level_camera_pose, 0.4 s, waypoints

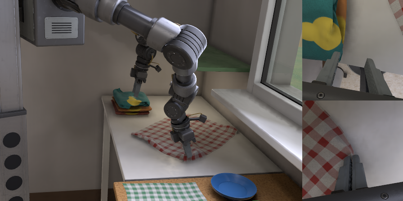R 192 614 1198, 32 94 11, 32 0 -95, 2. L -34 509 1588, -17 98 4, 16 7 -99, 44. Base. Camera 1386, 3 32 95, 100 -8 0
R548653550532594511532500405002 L491627647483598504516507401044 B500500500

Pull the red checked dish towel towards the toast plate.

R550653562531594514539500408001 L491627647483598504517507402044 B500500460
